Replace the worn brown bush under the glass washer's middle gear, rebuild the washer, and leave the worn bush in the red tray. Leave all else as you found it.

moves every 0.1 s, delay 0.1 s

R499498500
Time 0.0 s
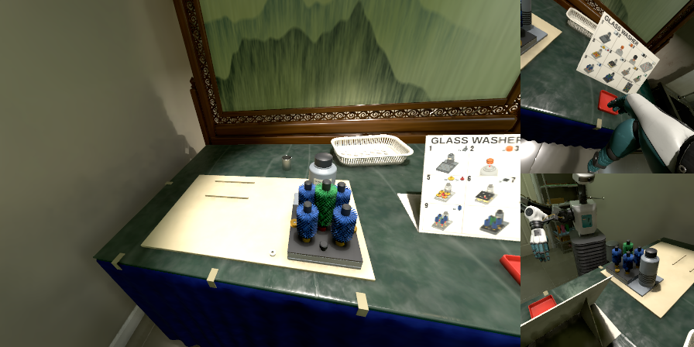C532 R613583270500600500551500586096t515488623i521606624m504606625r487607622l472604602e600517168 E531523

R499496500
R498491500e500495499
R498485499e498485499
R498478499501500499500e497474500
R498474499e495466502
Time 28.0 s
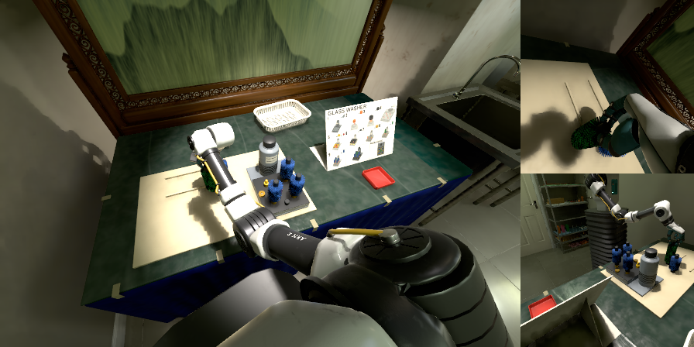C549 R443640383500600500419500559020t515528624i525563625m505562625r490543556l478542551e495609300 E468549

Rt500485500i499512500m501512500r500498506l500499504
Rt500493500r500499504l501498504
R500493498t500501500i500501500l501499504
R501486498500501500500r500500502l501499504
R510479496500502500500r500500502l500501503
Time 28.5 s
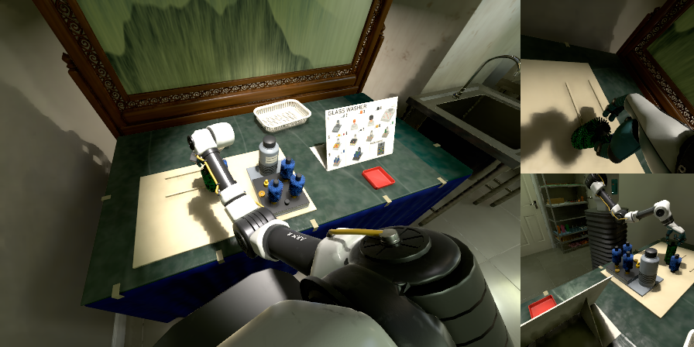C549 R443639382500600500419500559046t515515624i524577625m506576625r490540562l479539557e495609300 E468549

R526476490500505500500r500500502l500500502
R543480485500508500500r500500502
R554486481500511500500r500500502
R559492480500512499500r500500502
R560494479500512499500
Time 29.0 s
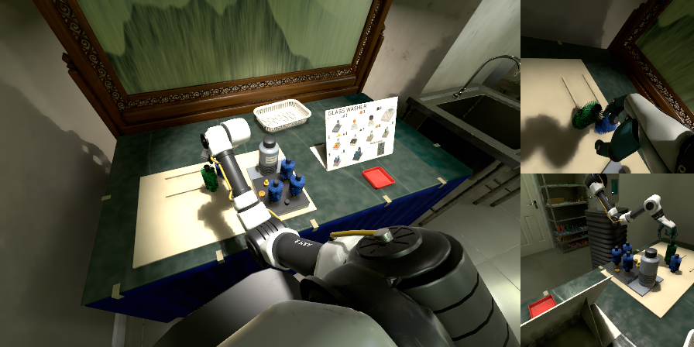C549 R460631377499600500426499568044t515517624i524577625m506576625r490540565l478539560e502615296 E469549

R560495479500512499500
R560495479499513500500
R559495480499513500500
R561495480499513500500
R558496480500511499500
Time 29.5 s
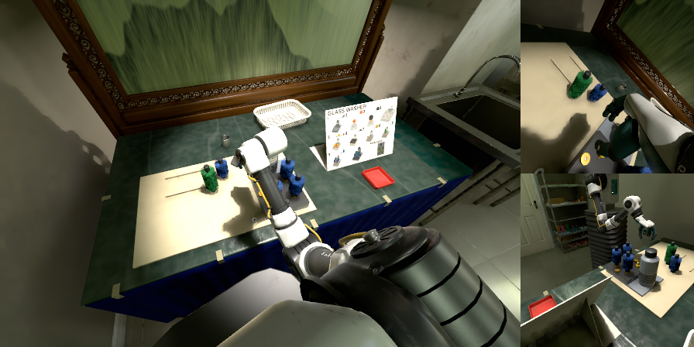C549 R488629368500600500442499582044t515517624i524577625m506576625r490540566l478539560e526625289 E468549

R555498481500509499500
R546499484500506500500
R535501487
R520500491499501500500
R508500495
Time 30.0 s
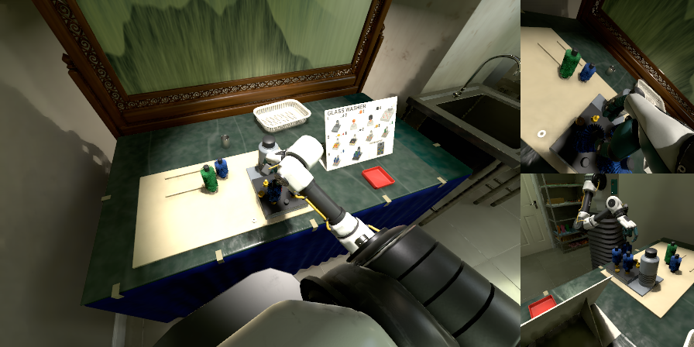C549 R511629360500600501452499588044t515517624i524577625m506576625r490540566l478539560e568618286 E468549

R500499499
hold
hold
R499505500t500504500i500496500m500496500
R499511500t500511500i500488500m500488500
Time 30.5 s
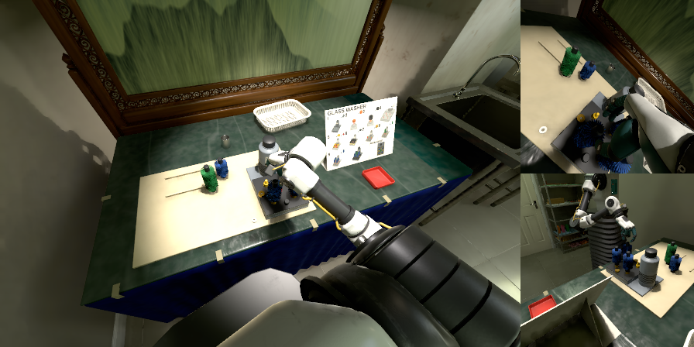C549 R512629360500600500452500588044t515517624i524577625m506576625r490540566l478539560e574614286 E469549

R498516499t500511500
R498515499t500510500i500488500m500488500
R498510500t500509500i500495500m500495500
Rt500508500i500495500m500495500
Rt500501499i499498499m500498499
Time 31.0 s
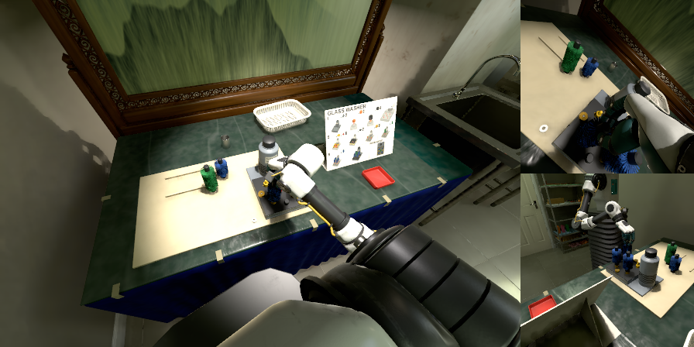C549 R512635360500600500452500588017t515531624i524562625m506562625r490540566l478539560e571617282 E468549

Rt501511496i498492498m500492497r500500498l501501498
Rt502522491i497487495m500488494r500500497
Rt503526489i498486495m499487494l501500497
Rt503527489i498485495m499487494r500500497l501500497
R499496499r500500497
R499491499r500500497l500500498
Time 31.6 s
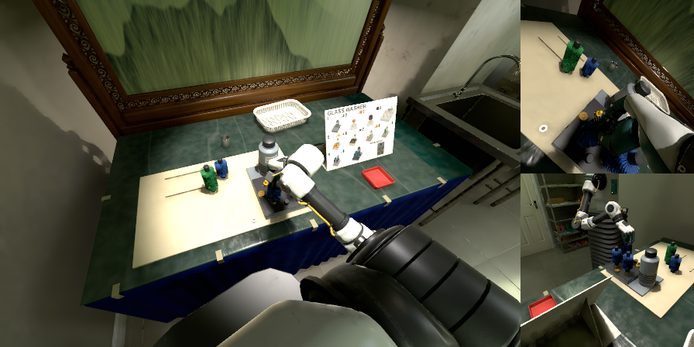C549 R512635360500600500452500588013t515532623i524560625m505560625r490540562l479539556e571617282 E468549

R499486499m500487494r500500497l500500498
R498482499
R493480505r500501497l500501498
R486481514500501500500
R476486525
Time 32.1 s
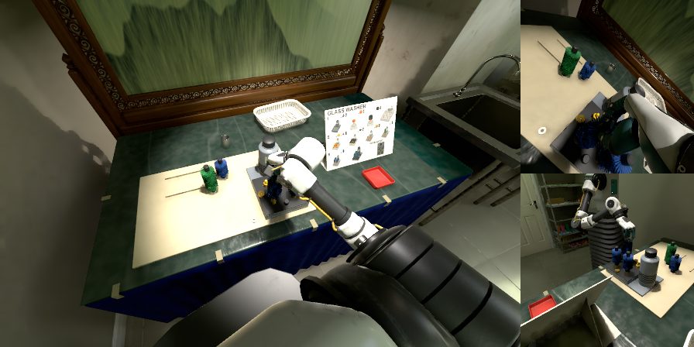C549 R511629361500600500452500588013t515532623i525560625m506560625r490541558l479540553e572615285 E468549

R468491534500502500500r499501499l500501498
R463496538
R461498539500502499500
R462498539500502499500r500501499l500501500
R462498539501503500500
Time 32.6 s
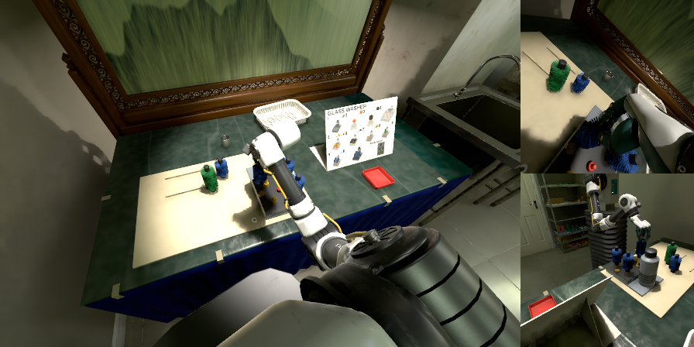C549 R496627377500600499454501589013t515532623i525560625m506560625r490542557l478541551e539622295 E469549

R464498539501503500500
R464499539
R463498540501502500500
R463498540501503500500
R466504537
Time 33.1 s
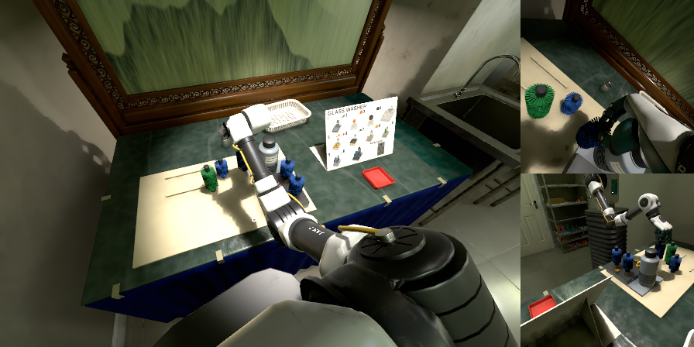C549 R478627397500600499457501590013t515532623i525560625m506560625r490542556l478542551e515613307 E468549

R471516531502502500500
R480530522
R490542511
R498544502501501500500
R502539498
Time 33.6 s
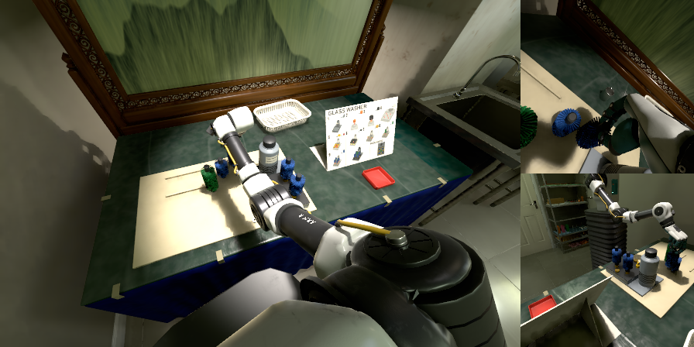C549 R468639408500600499459501591013t515532623i525560625m506560625r490542556l478542551e505603313 E469549

R502528499
R501517499
R500508499i496485494r500501500
hold
R500500498
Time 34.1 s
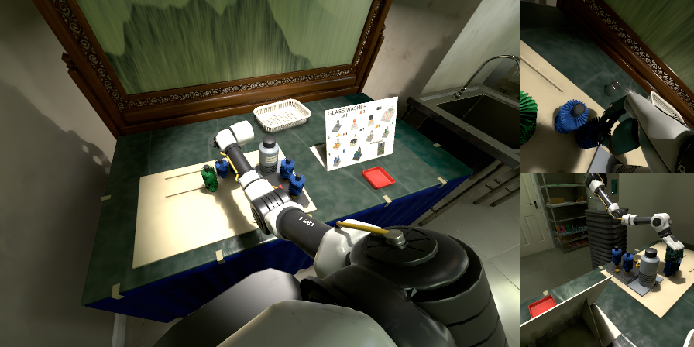C549 R468649409500600500460500592013t515532623i524561625m506560625r490543556l478542551e505605312 E468549

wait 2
Rt502513496i499492497m500494497
R500500499500499500500t501500500i500499500m500499500
Rt500498500i500502500m500502500
Rt500497500i500504500m500504500
Rt500491500i500512500m500512500r500499502l500499501
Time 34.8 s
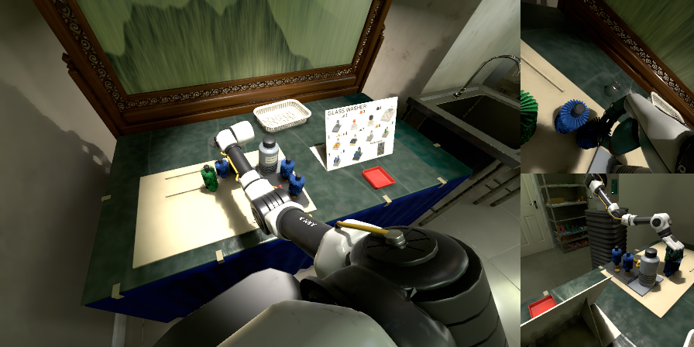C549 R468650409500600500459500591017t515529624i523562626m505561625r490543556l478542551e505605312 E468549

Rt500485500i500516499m500517500r500500504l501498505
R500498498t500484500i500511500m501512500r500499504l500499503
R500496498t500490500i501506500l501499505
R500489498t500499500i501500500r500497504l500499504
R502481498500501500500t500503500r500498505
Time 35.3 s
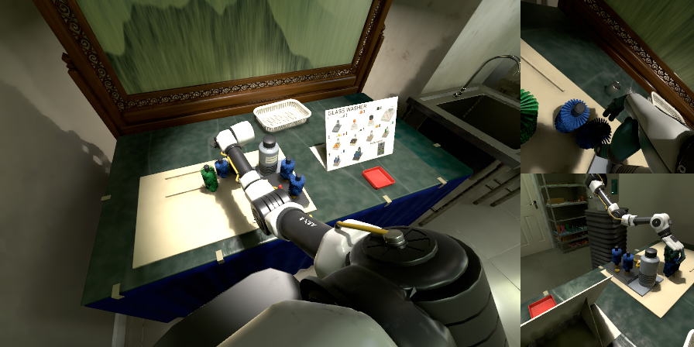C549 R468650408500600500459500591049t515513624i524577625m506577625r490542561l478540556e505605311 E468549

R512468495500503500500t500504500i500499500r500498503l500499502
R523460492500504500500r500500502
R535456488500506500500l501500501
R542457485500507500500
R546458483500508500500r500500501
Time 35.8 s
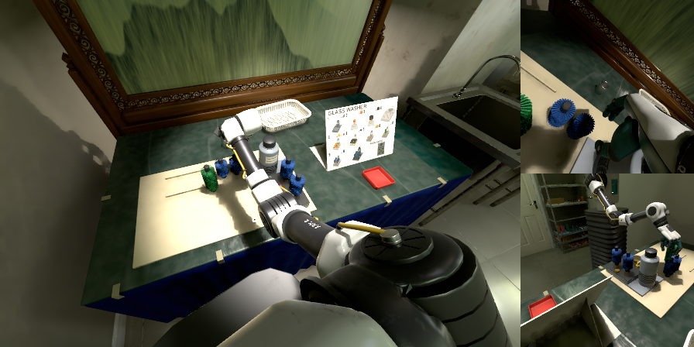C549 R478634405500600500465500594045t515517624i524576625m507577625r490540565l479539559e510608311 E469549

R548460483499508500500
R551469482499508500500
R555480481499507499500
R558494480499507499500
R558504480499507500500
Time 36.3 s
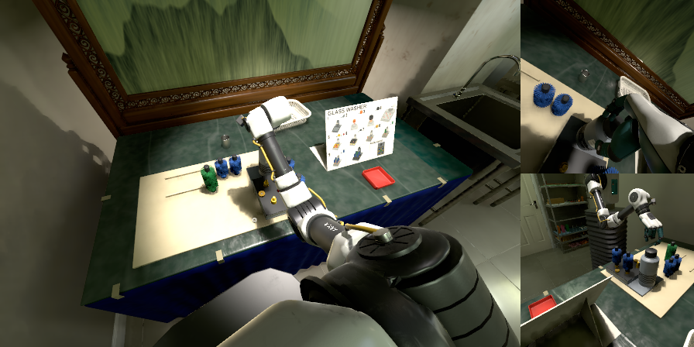C549 R502620397500600501477499597045t515517624i524576625m507577625r490540566l479539560e529613310 E469549

R554515481499507500500
R547520483500505500500
R535518487
R523513491
R512506495
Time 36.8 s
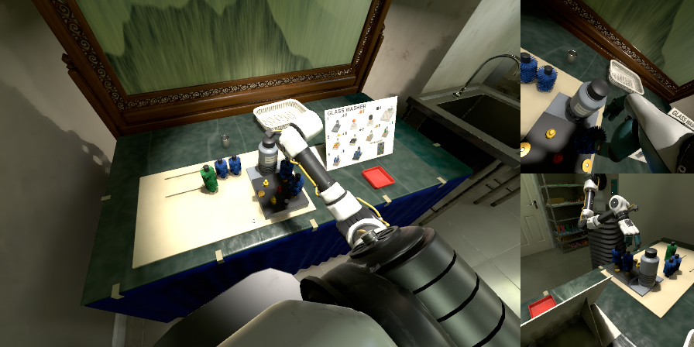C549 R524628390500600500485500599045t515517624i524576625m507577625r490540566l479539560e561612302 E468549

hold
hold
hold
R500505499t500511500i500488500m500489500
R502511498
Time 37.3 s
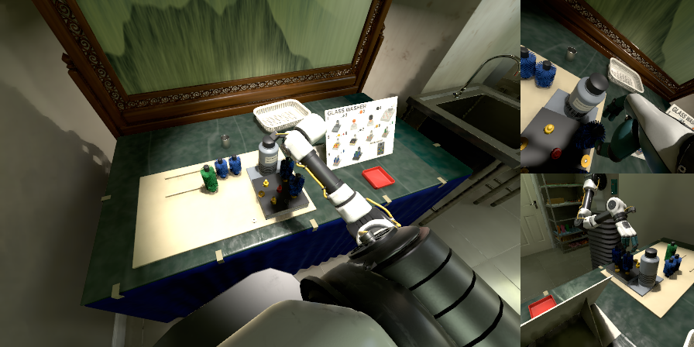C549 R526629389500600500485500599044t515517624i524576625m507576625r490540566l479539560e567610300 E468549

R502516497t500510500i500488500m500488500
R501514498t500509500m500489500
R500509498t500508500i500495500m500495500
R499503499t500504501i500495500m500495500
Rt501507498i499494498m499496498r500501499l500500499
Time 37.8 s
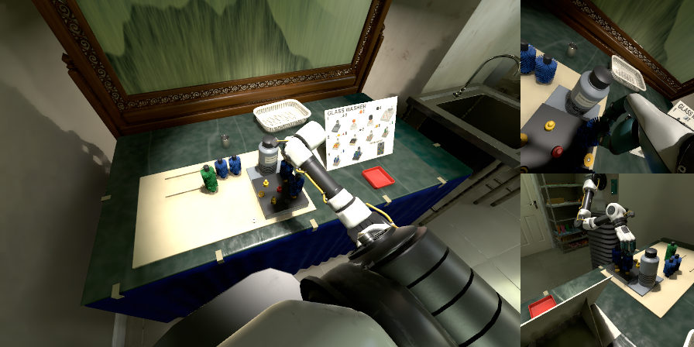C549 R527635389500600500485500599016t515530624i524562626m507561625r490540566l479539560e567612297 E468549

Rt502518493i498490496m499491496r500500497l500500497
Rt503528487i497487494m499488493
Rt503527489r500500497l501500497
Rt503527489i497484495m500487495r500500497l501501497
R499497499m500487495r500500497
R499492499r500500497l500500498
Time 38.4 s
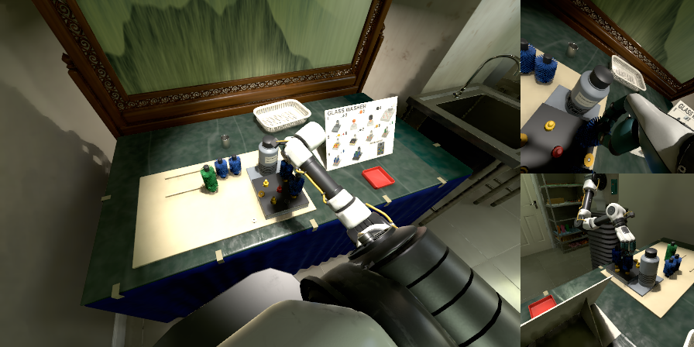C549 R527635389500600500485500599013t515532624i523561625m506560624r490540562l479539556e567612297 E468549

R499486499m499487494r500500497l500500498
R499481499
R492479499500499500500
R478480498500497500500r500501498l500501498
R462485498499495500500
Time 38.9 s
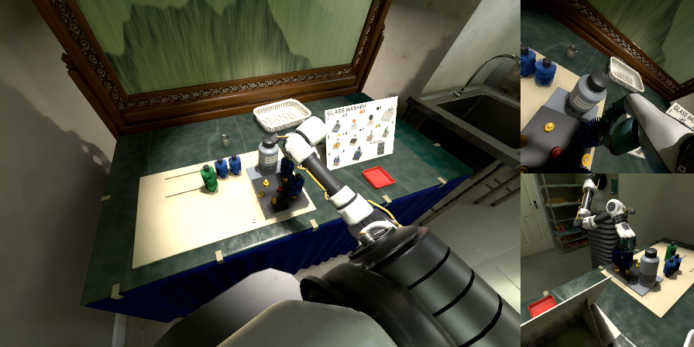C549 R526630389500600500485500599013t515531624i523560626m506559625r491540558l479540553e568610299 E469549

R450492498500492500500
R445496499500490499500r499502499l500501499
R444499498500489499500
R444498498500489500500
R445499497500489500500
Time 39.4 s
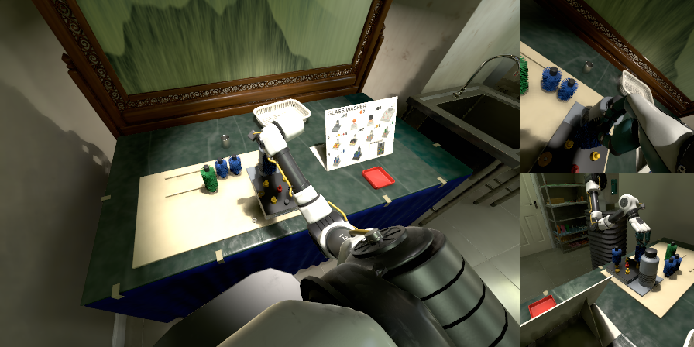C549 R504627388500600500472500596013t515532624i523560626m506559625r490542556l478542551e540618302 E468549

R444498497501488500500
R444498497501488500500
R444498498500489500500
R444498498500489500500
R447503497500490500500
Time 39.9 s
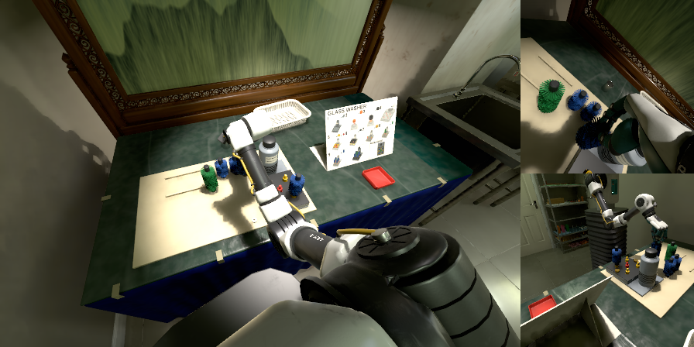C549 R478627388500600500454500589013t515532624i523560626m506559625r490542556l478542551e513616302 E468549

R453513497501493501500
R466527497501496501500
R483541498
R496545498500499500500
R501540499
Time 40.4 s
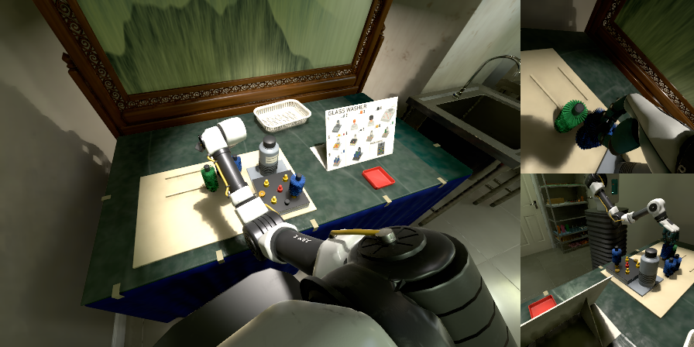C549 R459636388500600500445500583013t515532624i523560626m506559625r490542556l478542551e501613299 E468549

R501527499
R500517499
R499508498
hold
hold
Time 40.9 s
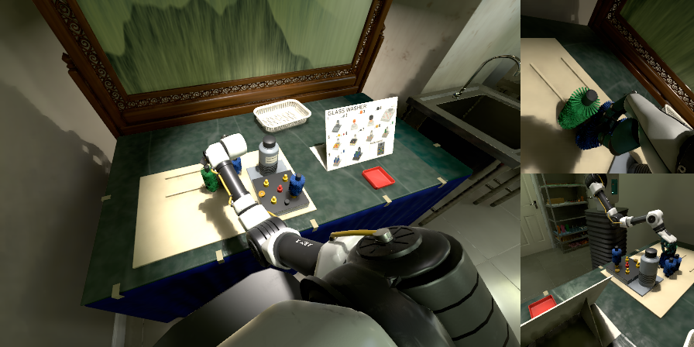C549 R459649388500600500445500583013t515532624i523560626m506559625r490542556l478542551e503615297 E468549

hold
R500498499500500500500
hold
hold
R500499499
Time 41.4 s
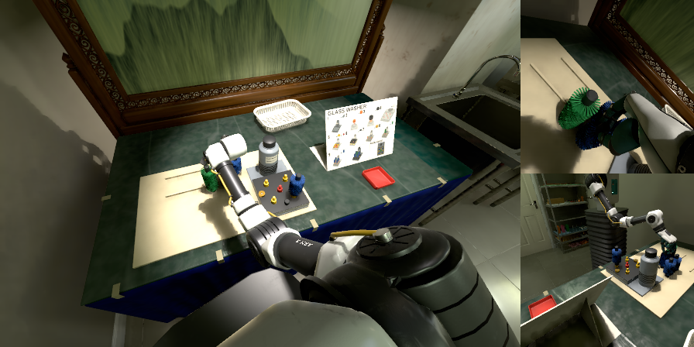C549 R459649388500600500445500583013t515532624i523560626m506559625r490542556l478542551e503615296 E468549

hold
Rt502518494i498489496m500492496
R500501498t500504499i500497499m500498499
R500502498t500498500i500502500m500501500
Rt500497500i500504500m500504500
Rt500494500i500509500m500508500r500500501l500500501
Rt501485500i500517499m500518500r500500503l500499504
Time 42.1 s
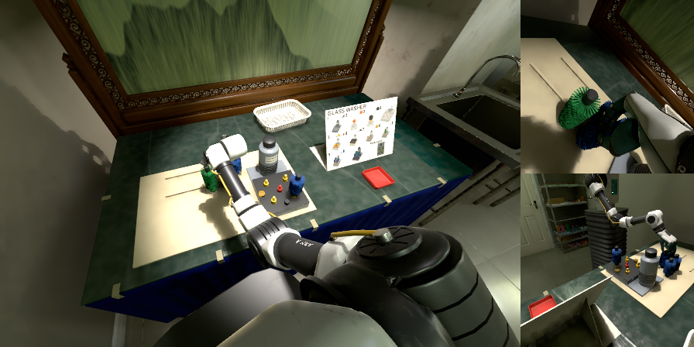C549 R459650388500600500445500583018t514529624i524562626m506561625r490542556l478542551e503616296 E468549

Rt501484500i500513499m500514500r500499504l501497504
Rt501485500i500509500m500508500r500498507l500499504
R500496499t500495500i500501500r500500504
R500488499t500503500r500500504l500500502
R505481497500501500500t500506500r500500502
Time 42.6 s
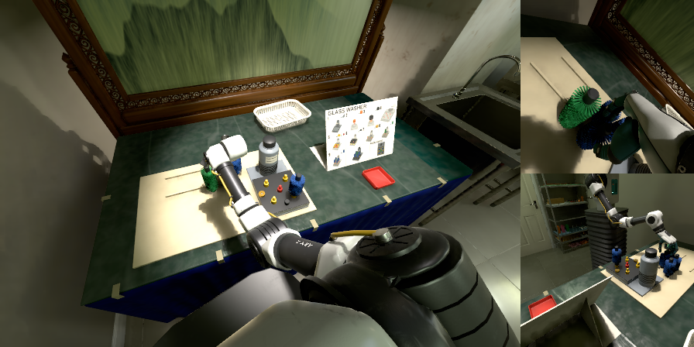C549 R459650388500600500445500583051t515511624i524578625m506577625r490541563l478540556e503616296 E468549

R517474494500505500500r500500502l501500502
R533473490500509500500r500500502
R546476487500513500500l500500502
R553482485500516499500r500499501
R557486483499518499500
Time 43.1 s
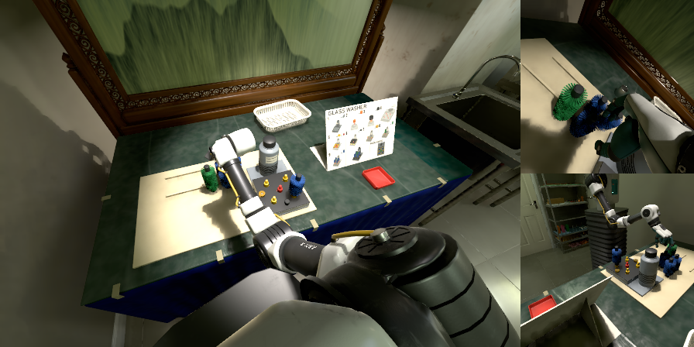C549 R470640385499600500453499588045t515517624i524577625m506577625r490541566l478540558e509619294 E469549

R557486483499519500500l501499501
R557486483500519500500
R557486484500519500500
R557486484500519499500
R557486484499519499500
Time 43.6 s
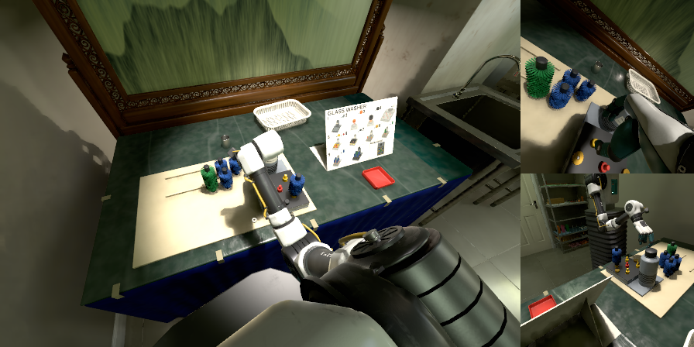C549 R496634377499600501482499598045t515517624i524577625m506577625r490540566l479539560e528625289 E468549

R557487483499519499500
R556488484499518500500
R553492485500515500500
R547496487500510500500
R536499489500505499500
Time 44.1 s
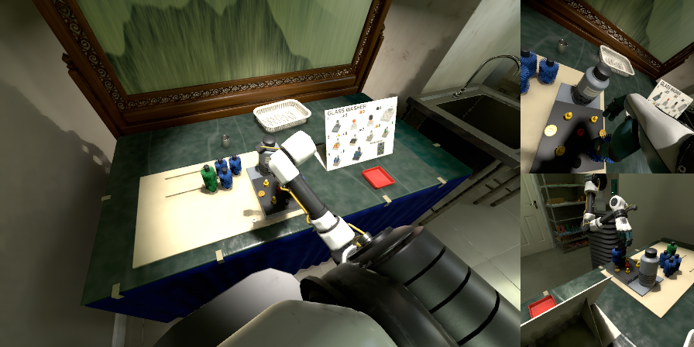C549 R523629370500600500512500599045t515517624i524577625m506577625r490540566l479539560e561620288 E469549

R523499492
R510500496
hold
hold
hold
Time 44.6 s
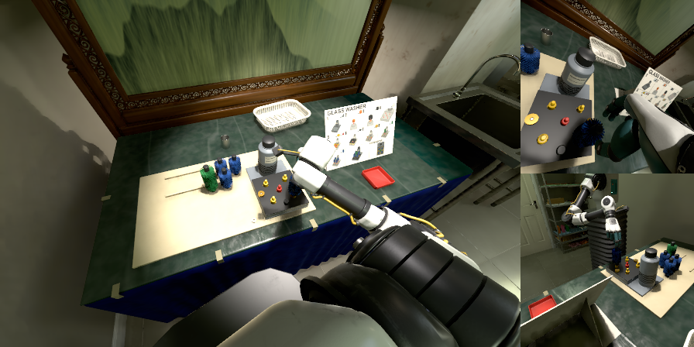C549 R534629367500600500516500599045t515517624i524577625m506577625r490540566l479539560e585604287 E468549

R498499500i500499500m500499500
R497504500t500511500i500489500m500488500
R496511500i500489500
R496515500t500511500i500488500m500488500
R497515500500500500500t500509500i500489500m500493500
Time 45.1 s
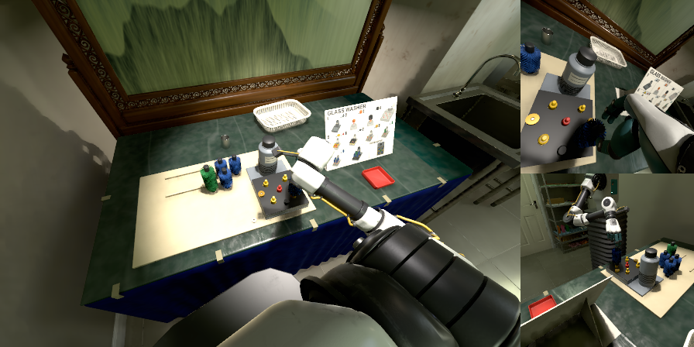C549 R534630367500600500516500599034t515522624i524571625m506570625r490540566l479539560e583607286 E468549

R498509500t500509500i500495500m500495500
Rt500502500i500495500m500495500
Rt501507498i499496499m500495498r500500499l500500499
R499501500t502518493i498490496m499490495r500500497l500500497
Rt503528488i497488494m499487493l501500497
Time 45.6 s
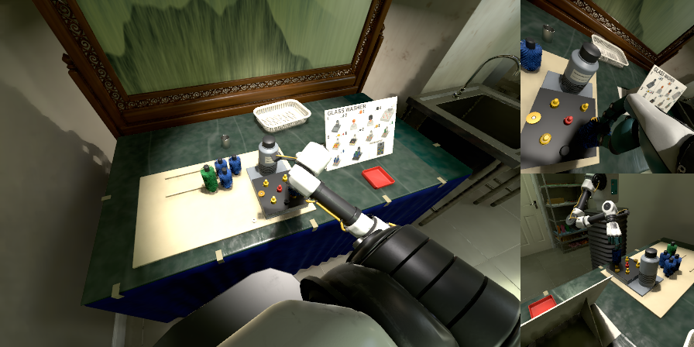C549 R533635367500600500516500599016t515530625i524560626m506561626r490540566l479539560e580611284 E468549

Ri498488495m499488494r500500497
Rt503528489i498487495m500486494r500500497l501501497
R499497499t503527489i498486495
R499492499r500500497l500500498
R498487500r500500497l500500498
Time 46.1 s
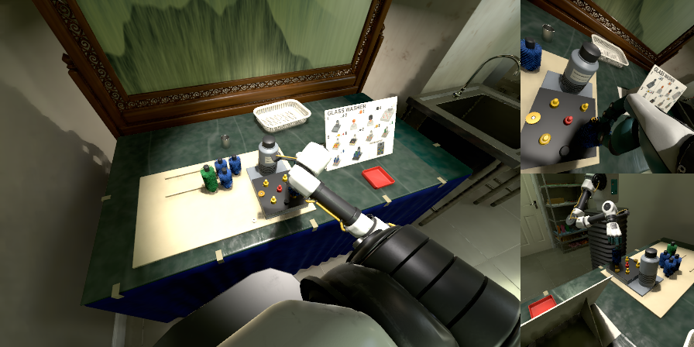C549 R533635367500600500516500599013t516532624i524559625m507561625r490540561l479540555e580611284 E468549

R498482500
R492480503
R481480507500498500500i497487495r500501498l500501498
R467486513499495500500
R456492517500492500500
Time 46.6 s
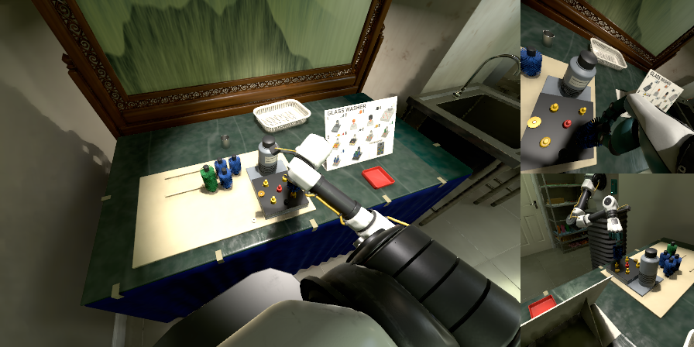C549 R531628368500600500515500599013t516532624i524559625m507561625r490540558l479540552e576611288 E468549

R449497520500491500500m498485493r500501499l500501499
R448499521500490500500
R448499520500489500500
R450498520501489500500r499502499
R449498520501489500500
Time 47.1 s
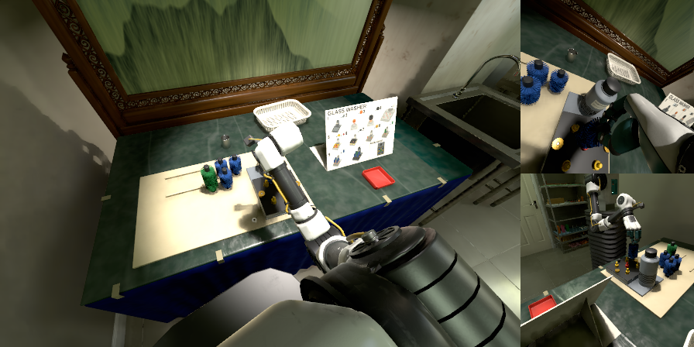C549 R509627378500600499500501600013t516532624i524559625m506560625r490541557l478541551e538623294 E469549

R450498520501490500500
R449498520500490500500
R449498520500490500500
R453504518501491500500
R460515515501493500500
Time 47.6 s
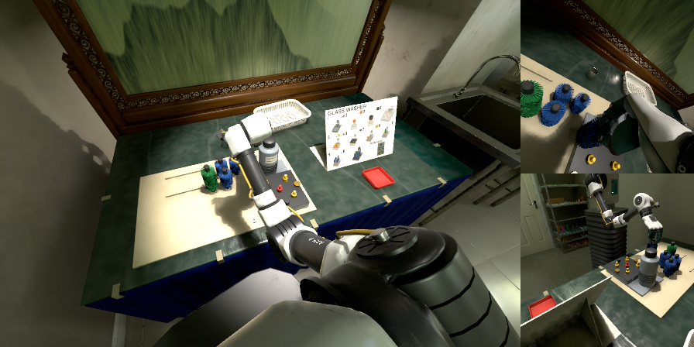C549 R485627388500600499483501599013t516532624i524559625m506560625r490543556l478541551e513617300 E468549

R472530510
R486541505
R496544500501500501500
R501538498
R501526498
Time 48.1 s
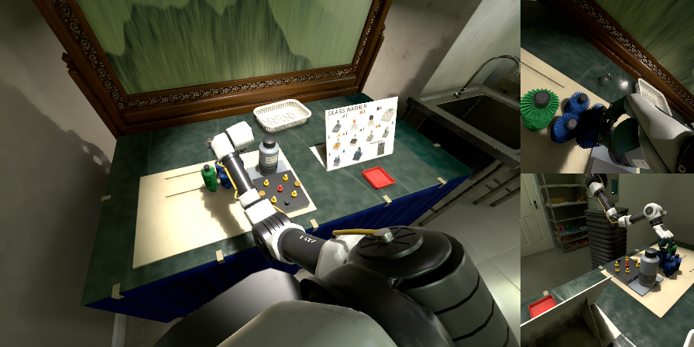C549 R473641393501600499476501597013t516532624i524559625m506560625r490543556l478541551e507615299 E469549

R501517498
R500508498
R500503498
hold
hold
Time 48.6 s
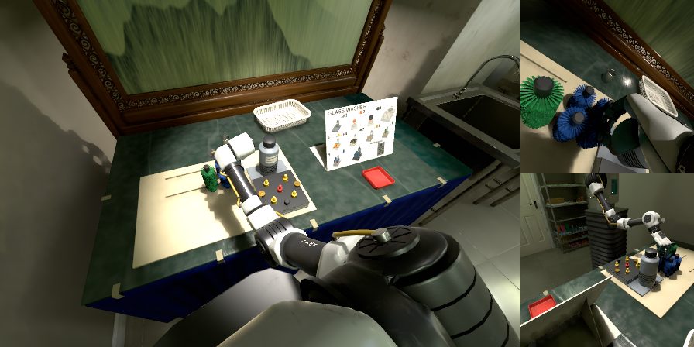C549 R473649393500600500477500597012t516532624i524559625m506560625r490543556l478541551e508617297 E468549

R500498499500500500500
hold
Rt501527489
R500499499
hold
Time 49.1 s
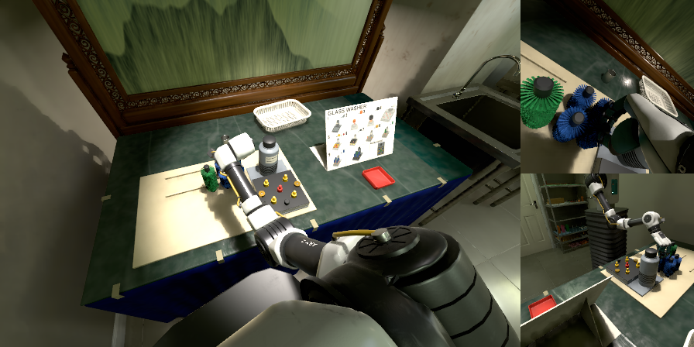C549 R473649393500600500476500597012t515532624i524559625m506560625r490543556l478541551e508617297 E468549

Rt501518494i498491497m500490496
R500501498t500504499i500498499m500498499
R500502498500499500500t500498500i500502500m500501500
Rt500497500i500504500m500504500
Rt500494500i500508500m500507500r500500501l500500501
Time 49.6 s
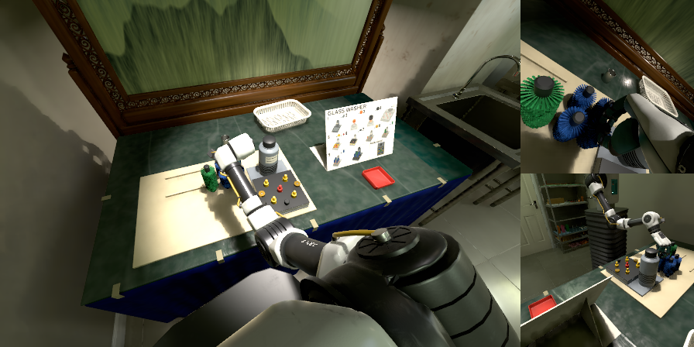C549 R473649393500600500476500597016t515530624i524560625m506561625r490543556l478541551e508617297 E468549

R500499499t500482500i500520500m500520500r500498504l500499503
Rt500480500i500516500m500516500r500499503l501497504
Rt500482500i499512500m500512500r500498506l501498505
R500495499t500496500i499503500m501502500l500499503
R500489498500501500500t500504500r500500504l500500502
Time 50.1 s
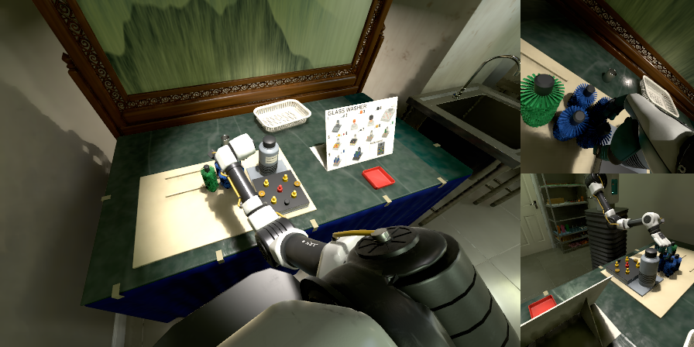C549 R473650393500600500476500597057t515508624i524580625m506581625r490541561l479539556e508617297 E468549

R503483496i500499500r500500502l500500502
R511479487500499500500m500499500r500500502l501500502
R522482478500497500500r500500502
R531496469500496500500r500500502l501500502
R536511465500496499500
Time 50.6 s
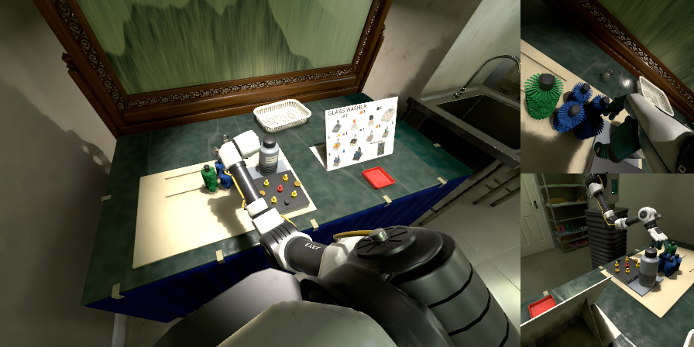C549 R479643388500600500474500597051t515514624i524579625m507579625r490540565l479539558e511619295 E469549

R537524463499495499500l500500501
R535527465499495500500
R532528468500495500500
R528525472500496500500
R520520480500497500500
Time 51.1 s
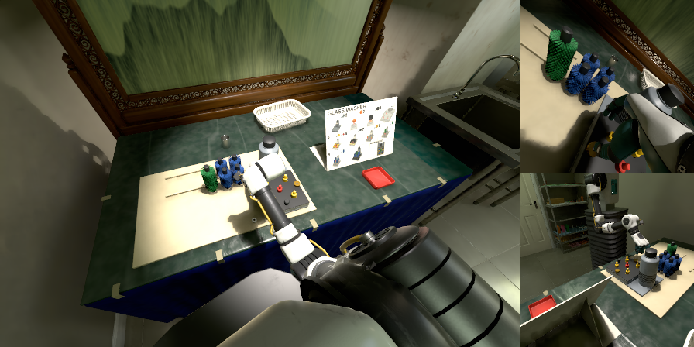C549 R495655372500600500467500594051t515514624i524579625m507579625r490540566l479539560e531628280 E468549

R511514488
R504507495
hold
hold
R499499499
Rt500502500i500498500m500497500
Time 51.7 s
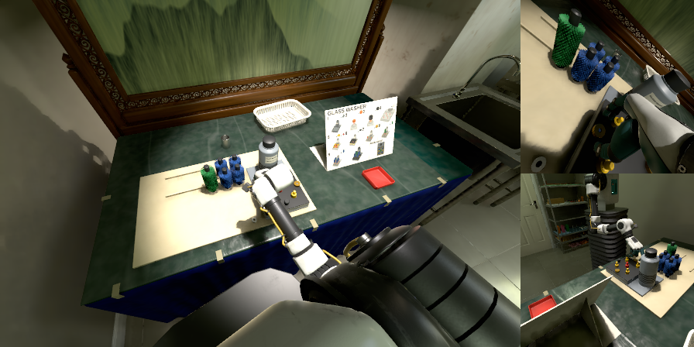C549 R499660368500600500465500594051t515514624i524579625m507579625r490540566l479539560e539629274 E468549

R500504499t500512500i500488500m500488500
R500510499m500488500
R500514499t500511500i500488500m500487500
R499513499t500509500i500495500m500494500
R500508499t500507500i500496500m500495500
